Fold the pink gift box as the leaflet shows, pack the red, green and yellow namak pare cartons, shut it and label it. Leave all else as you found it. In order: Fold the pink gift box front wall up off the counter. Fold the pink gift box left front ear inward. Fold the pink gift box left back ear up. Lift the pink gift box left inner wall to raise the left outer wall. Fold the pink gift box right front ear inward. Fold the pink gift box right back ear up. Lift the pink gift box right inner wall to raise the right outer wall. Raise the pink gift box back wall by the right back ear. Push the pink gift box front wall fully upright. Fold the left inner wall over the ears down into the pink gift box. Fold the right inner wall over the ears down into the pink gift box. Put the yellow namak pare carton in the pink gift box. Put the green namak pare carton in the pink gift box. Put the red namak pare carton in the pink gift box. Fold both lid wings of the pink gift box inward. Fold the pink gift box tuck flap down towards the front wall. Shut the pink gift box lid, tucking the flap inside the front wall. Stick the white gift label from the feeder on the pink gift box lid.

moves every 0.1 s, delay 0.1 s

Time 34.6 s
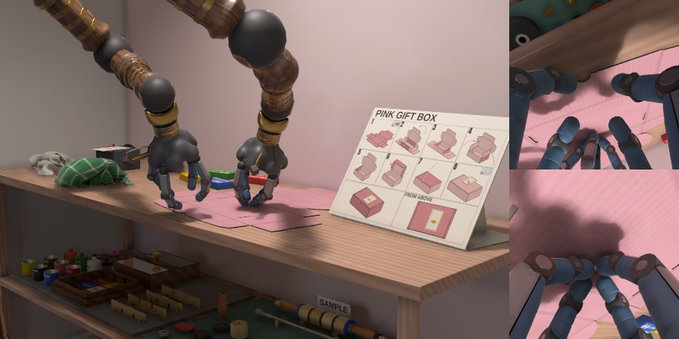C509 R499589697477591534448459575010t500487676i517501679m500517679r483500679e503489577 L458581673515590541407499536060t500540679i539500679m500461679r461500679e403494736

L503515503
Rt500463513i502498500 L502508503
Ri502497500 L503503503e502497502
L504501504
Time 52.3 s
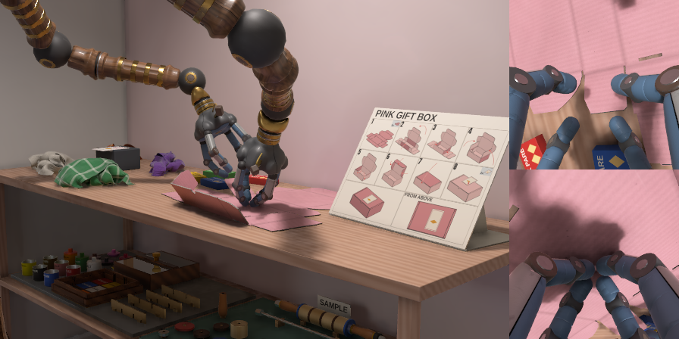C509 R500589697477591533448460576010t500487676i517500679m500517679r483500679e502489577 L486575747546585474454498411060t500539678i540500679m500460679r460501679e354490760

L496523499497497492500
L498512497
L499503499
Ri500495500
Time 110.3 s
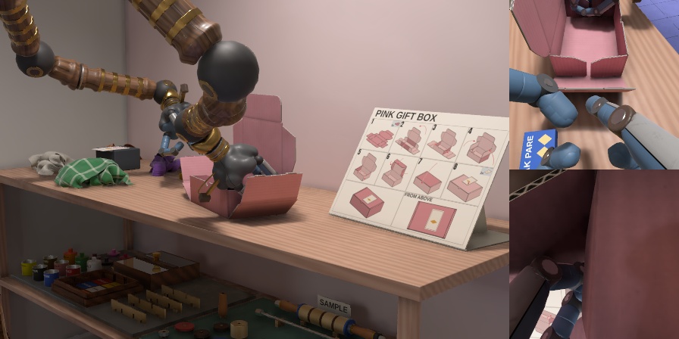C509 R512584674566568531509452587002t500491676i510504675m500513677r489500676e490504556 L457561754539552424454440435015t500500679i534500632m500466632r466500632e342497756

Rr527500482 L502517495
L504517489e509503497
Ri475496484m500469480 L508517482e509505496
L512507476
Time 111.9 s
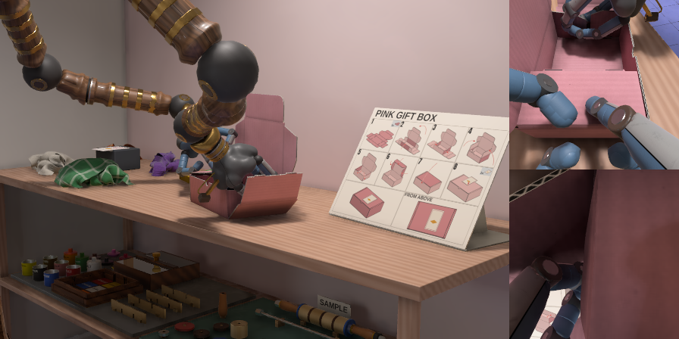C509 R511584674566568531508452587002t500491676i510504676m500513679r489500677e490504556 L474570720538553424454440435015t500500679i534500632m500466632r466500632e350507747

L507504483515500507500
L506502486515500507500e511481517
L504502490514499506500t500500499
L503501493509500504500
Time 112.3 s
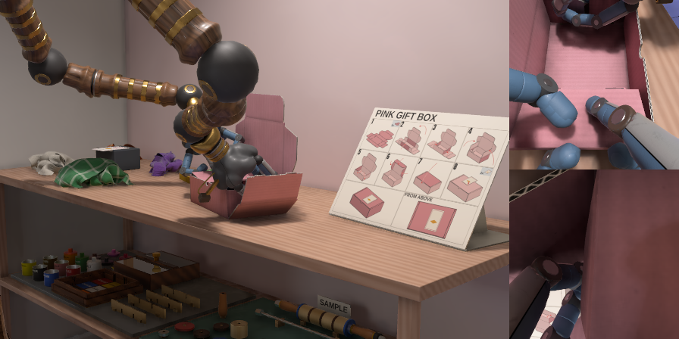C509 R511584674566568531508452587002t500491676i510504676m500513679r489500677e490504556 L477573713532570436459449424015t500500679i534500632m499465632r465499632e353501752

hold
Lt500499499r501502500
L501501496500500500500
Lm502501500
hold
L501502495505500502500r502503500
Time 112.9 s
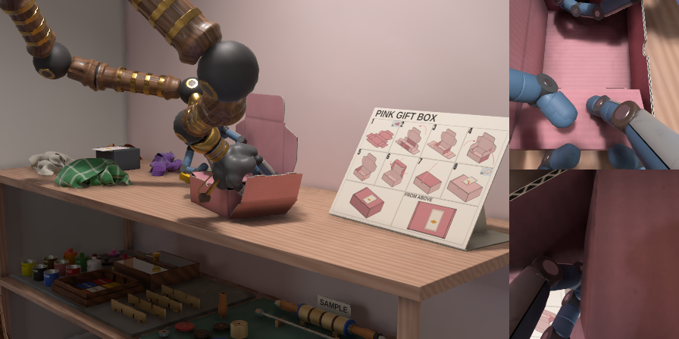C509 R511584674566568531508452587002t500491676i510504676m500513679r489500677e490504556 L478574713530576442461454420017t500501678i534500632m499465632r465499632e355498754

L501504494510500506500t500499500m502502500
L502506494513500507500m502502500
L502508495515500507500
L501509496515500508500t500498500e528481508
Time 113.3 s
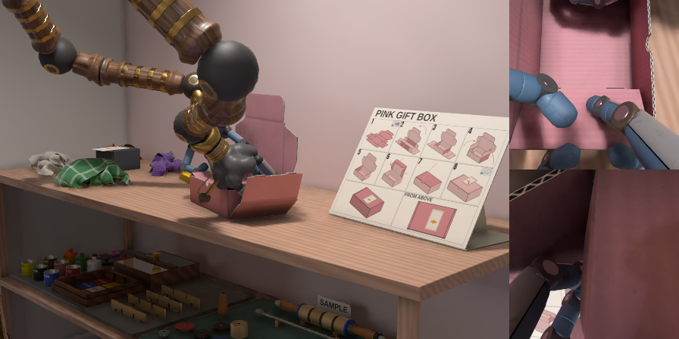C509 R511584674566568532508452587002t500491676i510504676m500513679r489500677e490504556 L478575713525584452464462415016t500501679i534500632m500466632r465500632e359494757

L500510498516500508500
L499510499516501508500
L499510500516500509500t500501500
L498509501517500509500m501500502
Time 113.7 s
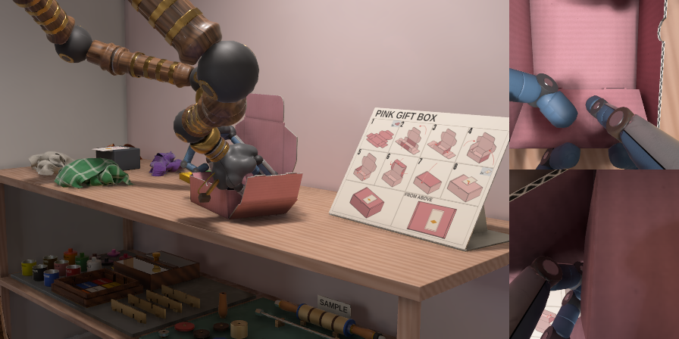C509 R511584674566568532508452587002t500491676i510504676m500513679r489500677e490504556 L477578714514596474467479408014t500500679i534500632m501467631r467501631e371486760

L498507503517500508500r500500502e535486495
L497506504516500508500t500498499m500499503r500499502e535486493
L496504505516500509500r499499502
L496502506516500509500r499499502
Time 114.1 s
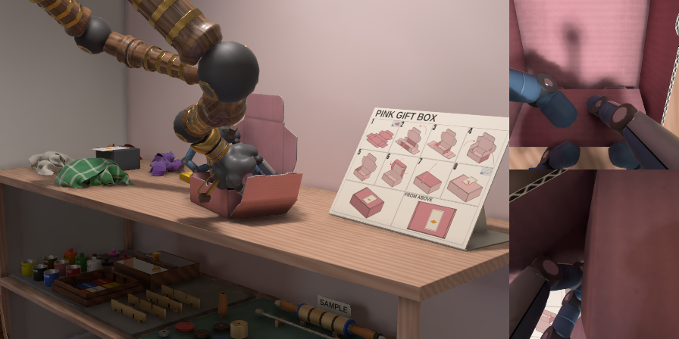C509 R511584674566568531508452587002t500491676i510504676m500513679r489500677e490504556 L476581715501600498469499405015t500502679i534500632m501467632r467501632e385479759

L497501506517500508500t500497499m499499501r499499500
L497500505516500508500
L497500505515500508500t500497498m499499499e533493481
L496500506514500507500e529493483
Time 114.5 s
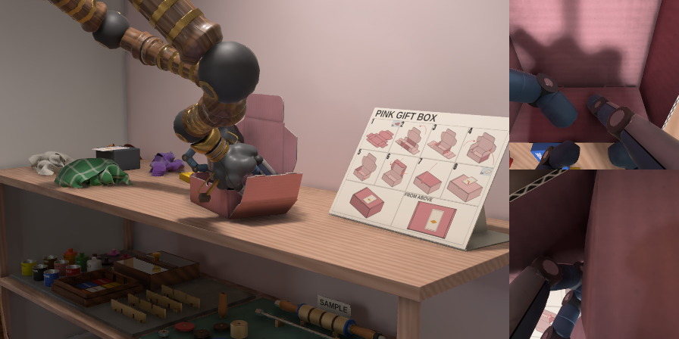C509 R511584674566568532508452587002t500491676i510504676m500513679r489500677e490504556 L475581718489597522468517407018t500503681i534500632m501466633r466500633e399476753

L496499507513500506500
L496499507509500504500t500492496
Lt500489494
L496500506t500488493
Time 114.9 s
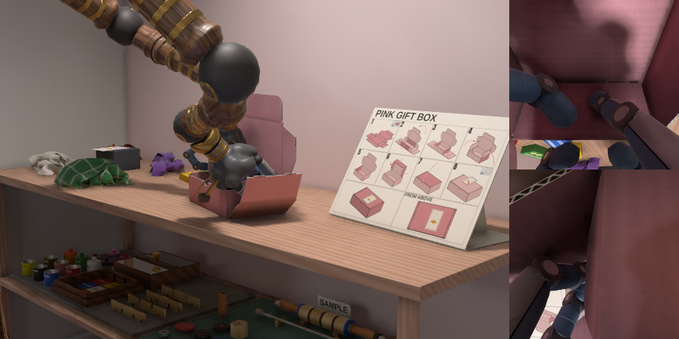C509 R511584674566568532508451587002t500491676i510504676m500513679r489501677e490504556 L475581719482591537466530411022t500507682i534500632m500465632r466500632e409474747

Lt500488493
Lt500489494
L497502505t500489494
L497506505
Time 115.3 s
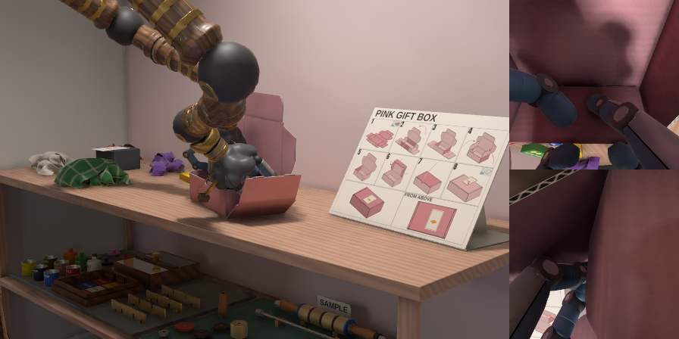C509 R511584674566568532508451587002t500491676i510504676m500513679r489500677e489504556 L474581719482591537466530411018t500502680i534500632m500465632r466500632e409474747

L497509505t500490494
L497511505
L497513505t500492495
L497515505t500494496m500501500
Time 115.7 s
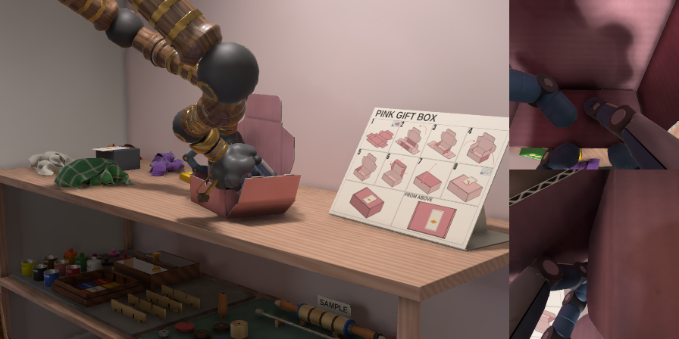C509 R511584674566568532508451587002t500491676i510504676m500513679r489501677e489504556 L474584719481591538466530411013t500498677i534500632m500465632r466500631e409476745

L497517505
L497517505t500496498r501501502
Lm500502502
Lt500498499m501503502r503501503
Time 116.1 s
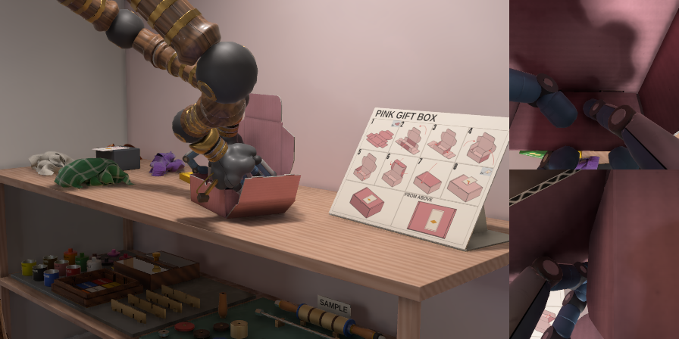C509 R511584674566568532508451587002t500491676i510504676m500513679r489501677e489504557 L474585719480589540466532412013t500496676i534500632m499464629r464499629e410477743

Lm501503504r503502503
Lt500499499m501503505
L496517504t500500499m502504505r504502504
L496518504t500501500m502504504
Lr505502505
Lt500499500m502504505
Lr505502506
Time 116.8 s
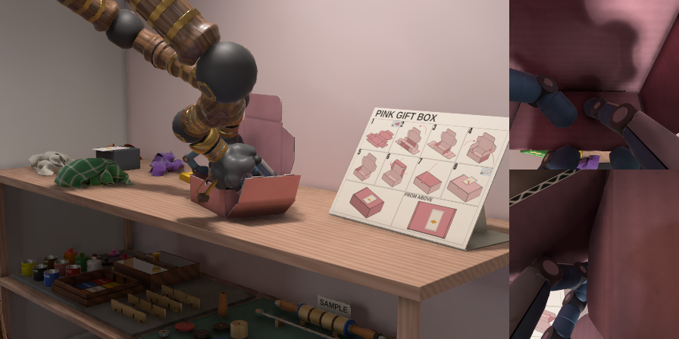C509 R511584674566568532508451587002t500491676i510504676m500513679r489501677e489504557 L474585720480589541466533412013t500498677i534500632m499465629r464500629e410477743

Lm503504505r506502506
Lt500501501m503504506r506501507
hold
L499499501498500499500t500501501m503503506r506501507
L496494500494501498500t500502501m503503506r506501507
R502507497 L493493501491501497500m502501502r503501505
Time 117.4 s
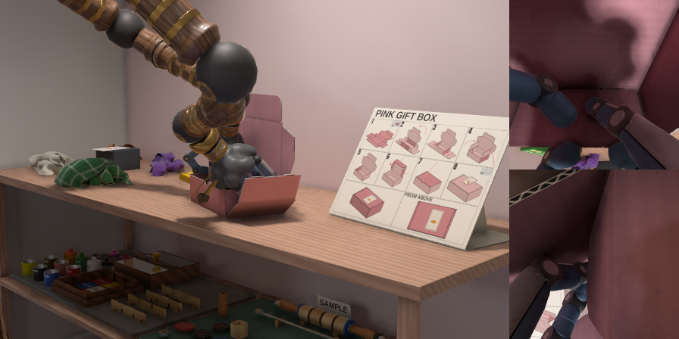C509 R511584674566568532508451587002t500491676i510504676m500513679r489501677e489505557 L474583719480589541466533412013t500500679i534500632m501467635r467501635e411476743

R502506497 L495492498491500496500t500501500m500500502r503500501
L498492497492500497500t500500499m498498497r500499500
L498496500497500499500t500499499m498497496r498499497
L497499503503500501500r495499495e507495497
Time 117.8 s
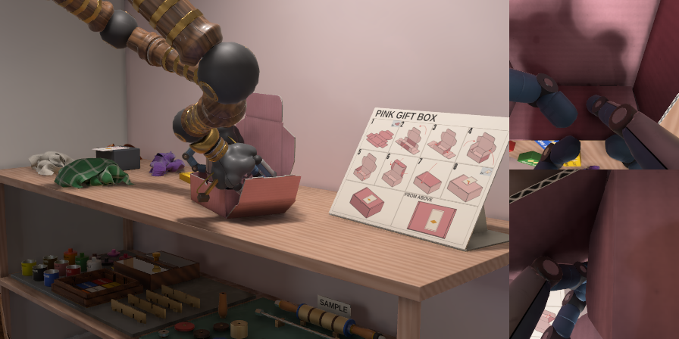C509 R511584674566568532508451587002t500491676i510504676m500513679r489500677e490504556 L473581719484594530466523409014t500501679i534500632m502468636r471501638e403476750

L497500505506500503500m499498498r495499497e512495493
R502508497 L497500506506500503500t500498499r497500497
hold
hold
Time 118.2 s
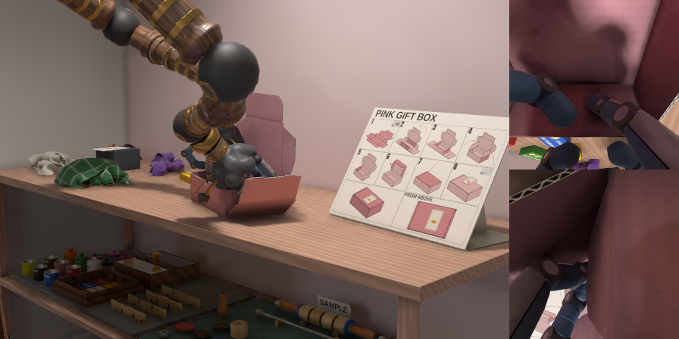C509 R511584674566568532508451587002t500491676i510504676m500513679r489500677e489504556 L473580720482592536465528411018t500503680i534500632m500466632r466500633e406474748

L496505505t500495498
L496510505
L496512504t500493497
L497514506
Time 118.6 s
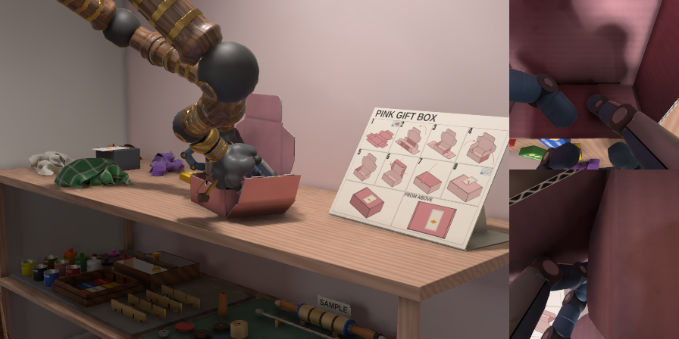C509 R511584674566568532508451587002t500491676i510504676m500513679r489501677e489504556 L473582720482591536465528411016t500501679i534500632m500465632r466500632e406475748

L497515507t500497498
L497515507
L497515507m501501501
Lr501500502
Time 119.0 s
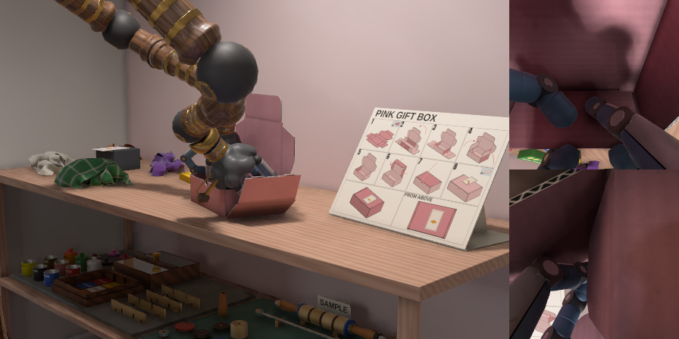C509 R511584674566568532508451587002t500491676i510504676m500513679r489501677e489504557 L473584719481591537465529411015t500499679i534500632m499465630r465500630e407477746

R502509497 Lr502500502
hold
Lm502502503
R502508497 L496516507m502503503r503501503
L496517507m503503503
L496518507t500498498r504501503
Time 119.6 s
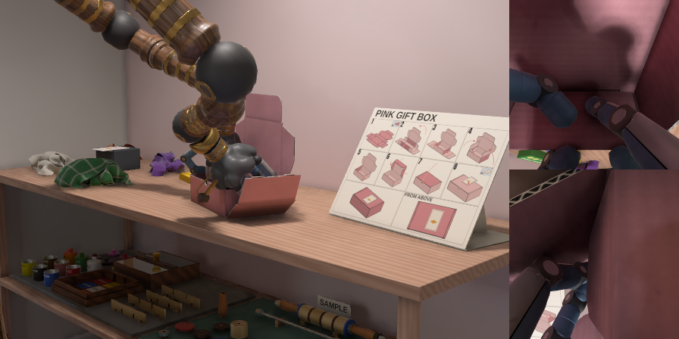C509 R511584674566568532508451587002t500491676i510504676m500513679r489501677e489504557 L473584719481591537465529411016t500500679i534500632m499464629r464500629e407477746

Lm503503504r504501504
Lm503504504
Lt500496498m504504505r505501504
Lt500498499
L496519506t500496498r506500505
R500501501499500501500 Lt500495498m504503506
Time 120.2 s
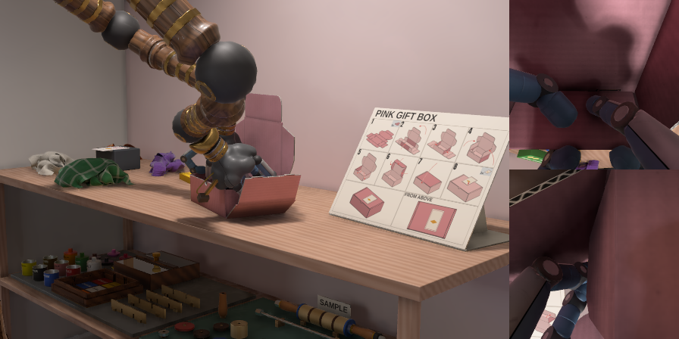C509 R511584674566568532508451587002t500491676i510504676m500513679r489501677e489504557 L473584719481591537466530411016t500501679i534500632m499465630r464500629e407478746

R502503500497500504500 Lm505503506
R503507498496500506500 Lr506500505
R503507497497501504500 Lm505503507r507500506
hold
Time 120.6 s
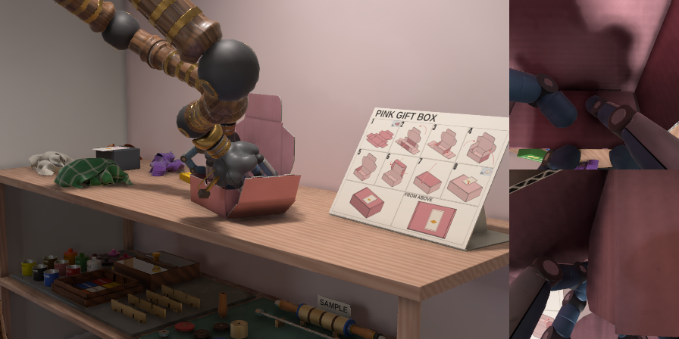C509 R511584674562572530510454588002t500491677i510504676m500513679r490500677e490503557 L473584719482591538466530411016t500500679i534500632m499465630r464500630e407478746

Lm505503507
Lr507500507
Lm506503507
L496521506r507500507
L495522505r507500507
L495523505t500494496m506502507
L495524504
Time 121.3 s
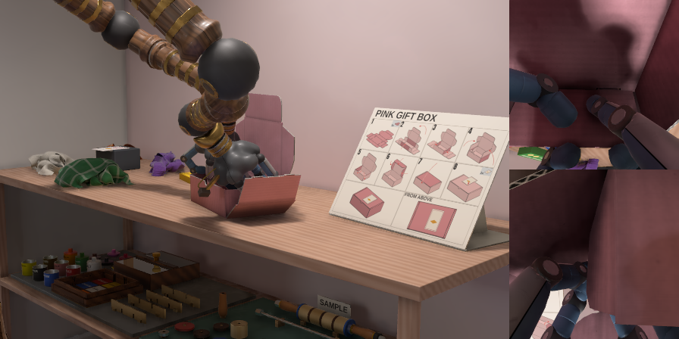C509 R511584674562573530511454588002t500491677i510504676m500513679r490500677e491503557 L473584720482591538466531411016t500501680i534500632m500466632r465500631e407478745

Lr507500508
Lt500493496
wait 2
L495516505t500492496
L495509505
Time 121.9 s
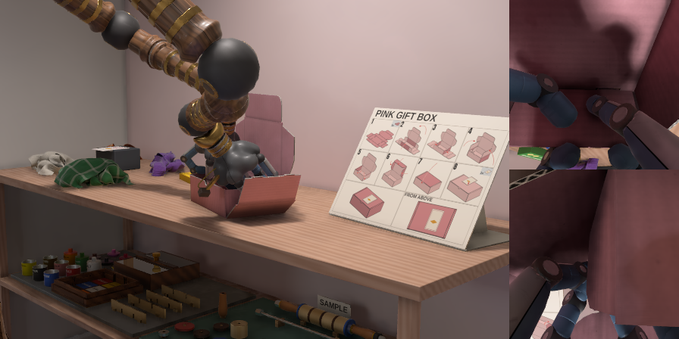C509 R511584674562573530511454588002t500491677i510504676m500513679r490500677e491503557 L473584719482590538466531411016t500501679i534500632m500465632r465500631e407478745

R503506497 L496504505t500492495
R504504497 L497500505m504501505r504500506
R504503497 L497500504t500491494m503500503r504500503
R504502497 L497501504500500501500t500490494m502500501r504500500
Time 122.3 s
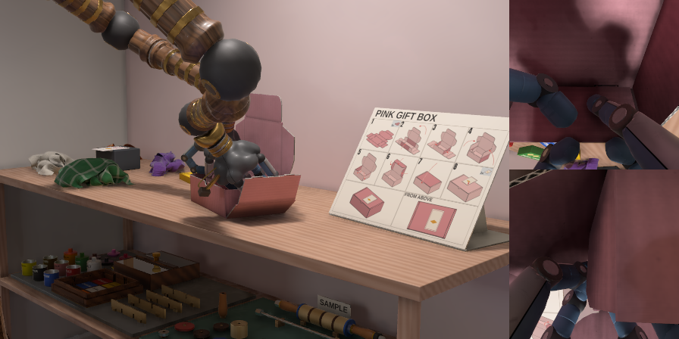C509 R511584675561573530511455588002t500491677i510504676m500513679r490500677e491503557 L472583720482591537465529411015t500502680i534500632m503468637r470500637e406477747

R504502497 Lm501500500r503500499
R504502497 L496502503m501499499r502501498
L496506503t500490494m500499499r500501499
L496510503m500499498r499501499e502502496
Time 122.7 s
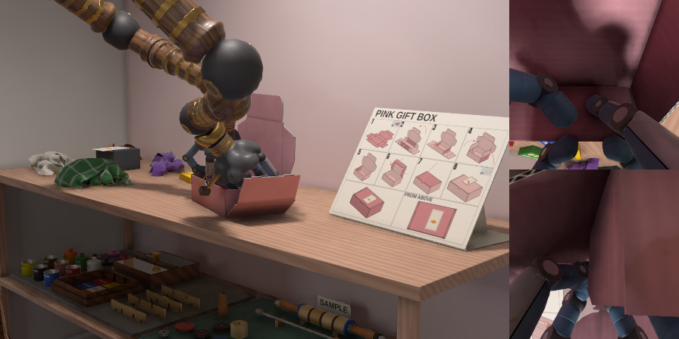C509 R511583675561573529511455589002t500491677i511503677m501512679r490500677e491503557 L472582720481591537465529411015t500501679i534500632m504467637r473499636e406477747

L496514503m499499499r498501499
L497516504r498502499
L496518504m498501500r497503502
L496519505t500493496m498502501r496504502
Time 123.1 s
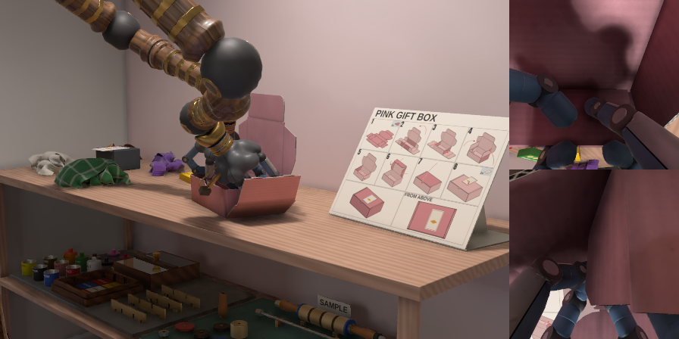C509 R511583674561573529511455589002t500491677i511503677m501513679r490500677e491502557 L472584719481591537465529411015t500498678i534500632m503464633r471498632e407477746

Lm498502501r495504503
Lt500494497m498503502r494505504
Lt500495497r494505505
L493516504t500496498m500504503
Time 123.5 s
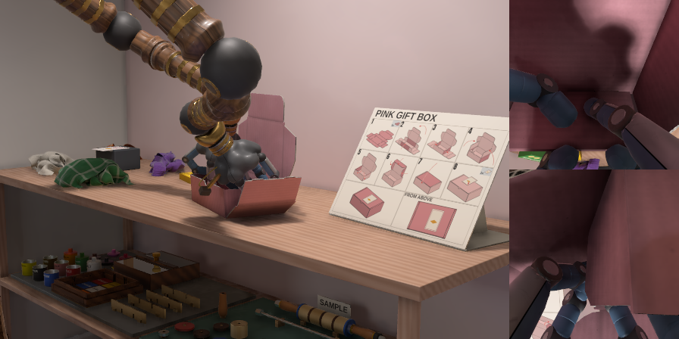C509 R511583674561573530511455589002t500491677i511503677m501513679r490500677e491502557 L473585720480590538465530411014t500497677i534500632m499464630r467498630e408478744

Rt500514492i480498487m499476485r521500487 L493514504498500499500
R503501499t500505497i493499496m500491495r507500496 L496506506497502499500t500497498m501504504r497505505
R502499500t500499500i501500500m500501500r499500500 L499499508496503499500r498504506
R502499501i501500500m500501500 L499498507m502503504
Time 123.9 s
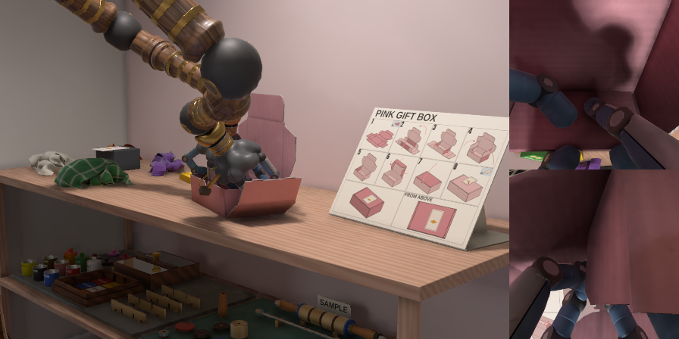C509 R511583674561573529511455589003t500490677i511503677m501513679r489500677e491502557 L473585720481590538463529412014t500498678i534500632m498465631r464501631e407478745

R502499500t500496500i504499500m499504500r496500500 Lt500496497r500501503
Rt500489500i510497500m499508499r490500500
Rt500487501i512497501m498511499r488500501 Lt500496498m502500502r501500501
Ri512496501m498511499 Lr502499500
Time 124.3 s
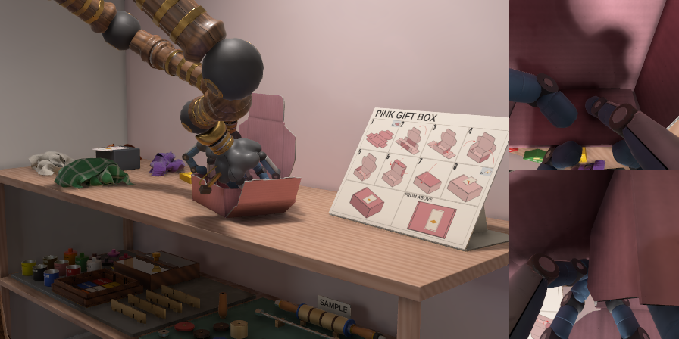C509 R512583675561573529512455589014t500485678i516504677m502518679r485500677e491502557 L474584721482591536462528412012t500500678i534500632m500468633r463503635e406477747

Rt500495501i508497501m499507500r494500501
Ri502499501m500501501 L498502501m501499501r502498500
Lr502498499
Rm500498500 L498501501499500500500t500498499m501499500r502498499
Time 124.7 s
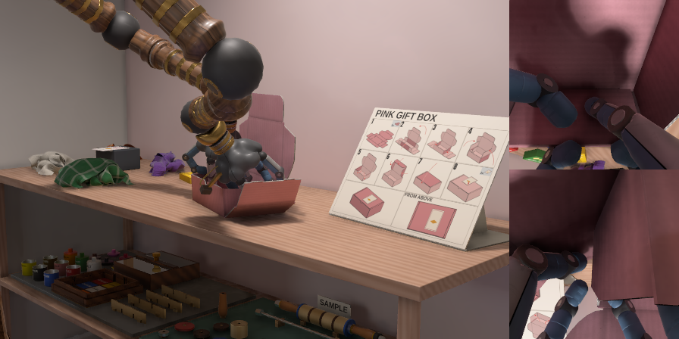C509 R512583675562573528512456589033t500475679i528500678m500528679r475500679e491502557 L474584721482591536462528412012t500499678i534500632m500467634r464502635e406477747

Ri499500500 L498497500494500498500m501499500e491497509
R499499499501500500500t500499501i499500500 L499492499488500495500t500499499r501499498
R499495499505501500500 L499491499484500493500m500499499r500500498
R498490499508502500500 L499493499483500493500t500502501
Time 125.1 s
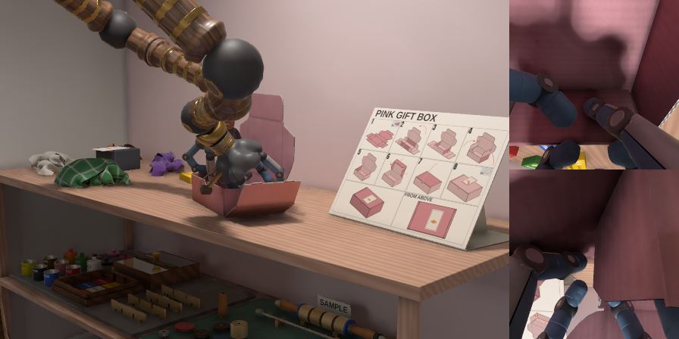C509 R512583675562573529512455589031t500475679i526500679m500526679r475500679e491503557 L474582721486595528463521409011t500497677i534500632m501466634r466500634e401476751

R497483498508498505500 L499495500483500492500t500503502m499500499e467505516
R498477496506493510500t500500499 L499497500483500492500m499500499
R499471495505492513500e519470473 L499499502483500492500
R498467492505492515500e521464471 L498501503483500492500
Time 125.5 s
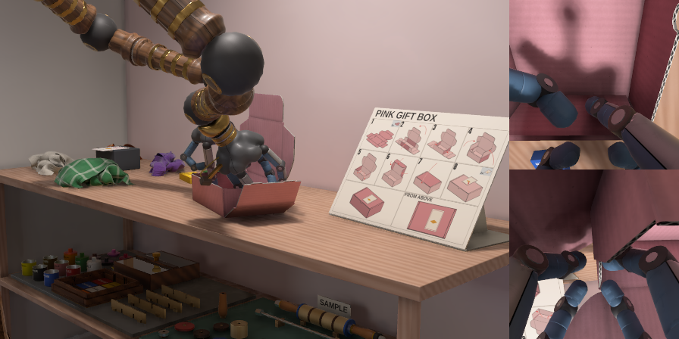C509 R511576674555574538513447584032t500474679i526500679m500526679r475500679e492499548 L474580720497600503464502407014t500500679i534500632m500466633r466500633e385478759

R501463479504492516500e520456462 L498504504483500492500
R503462467503494516500e517450456 L497508504484500493500
R500468463502495514500 L497511503485500493500
R496475465502496512500 L497513504487500494500
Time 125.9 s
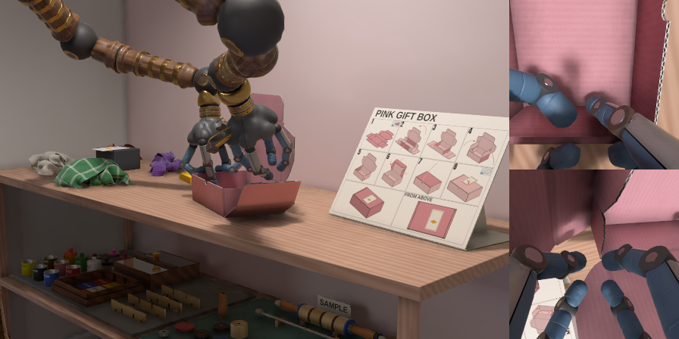C509 R511561666533582548517445582032t500474678i526500679m500526679r475500679e500481531 L474582721508597478463482409014t500500679i534500632m500466631r466500632e370485761

R495478467501496512500 L497515503490500495500r499499501
R495480470501497511500 L498513503494499496500
R496487482501498507500 L498507502497499498500
R498496494 L498502501
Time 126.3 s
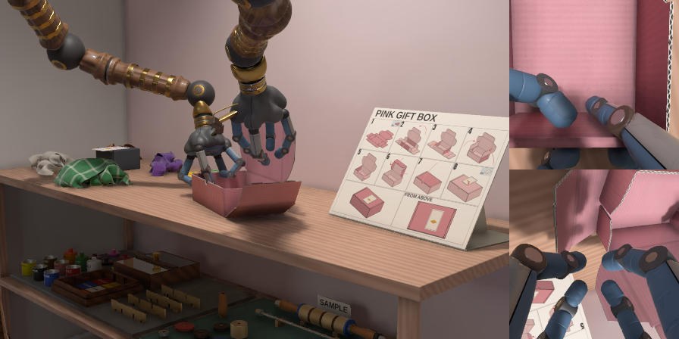C509 R509551651516585551522447582032t500474678i526500679m500526679r475500679e500464515 L474588722516592463462471412014t500500679i534500632m500466632r466500632e363492757

L499500500
R499500500
hold
hold
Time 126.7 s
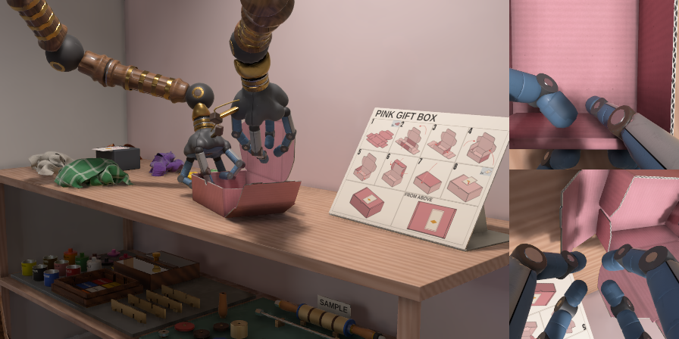C509 R509550650514585551523447582032t500474678i526500679m500526679r475500679e501462513 L473588722516591463462471412014t500500679i534500632m500466632r466500632e363493757

R498499499 L498499500
R498499498 L497499500
hold
hold
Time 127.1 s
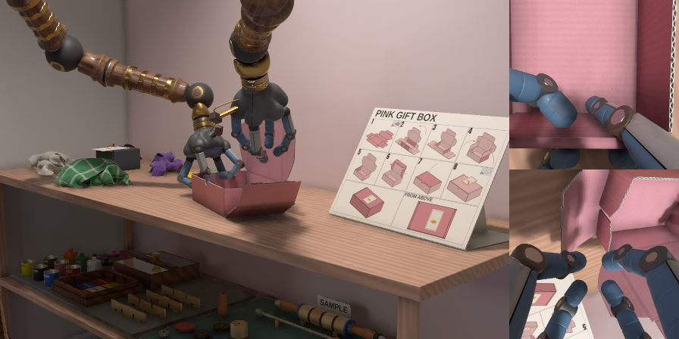C509 R508550649514585551523447582032t500474678i526500679m500526679r475500679e500461513 L473588722516591463462471412014t500500679i534500632m500466632r466500632e362493757

hold
L499501500
L499504500
L499506500
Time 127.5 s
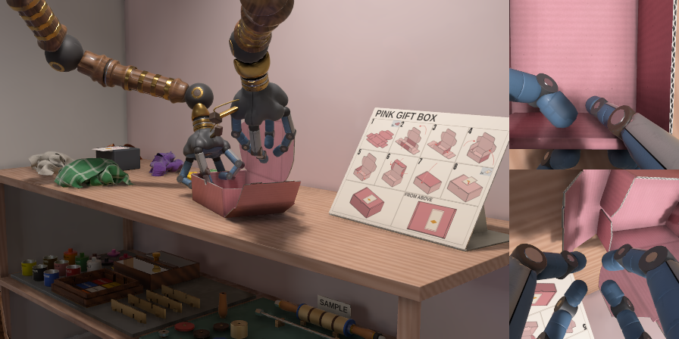C509 R508550649514585551523447582032t500474678i526500679m500526679r475500679e500461513 L473589722516591463462471412014t500500679i534500632m500466632r466500632e362493757

L499506500
L499507500
hold
Lt500501500
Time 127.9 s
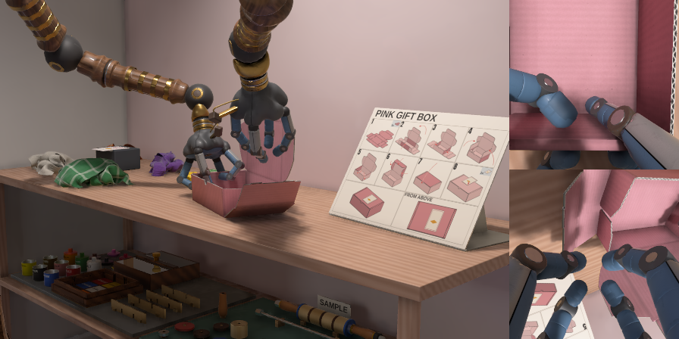C509 R508550649514585551523447582032t500474678i526500679m500526679r475500679e500461513 L473589722516591462462470412014t500499679i534500632m500466632r466500632e362493757

hold
hold
R500501498500502502500m500501500r499500500
R501503495501505506500
R503504494501511515500
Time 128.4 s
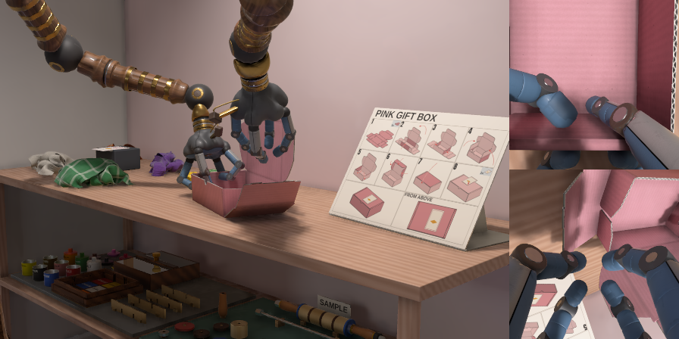C509 R508550649513585551524447581032t500474678i526500679m500526679r474500679e500462513 L473589722516591462462470412015t500500679i534500632m500466632r466500632e362493757

R503503494501517524500
R503503494502520527500
R503504494502521527500e495505496
R503504494502520528500
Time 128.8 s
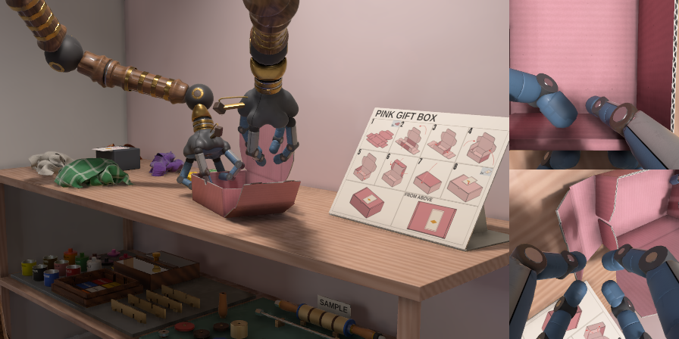C509 R509552646498586551558459571033t500474678i526500679m500527679r474500679e498462510 L473589722516591462462470412015t500500679i534500632m500466632r466500632e362493757

R504504494502520528500
R503505493502520527500
R502505493502520527500
R502504493502520527500
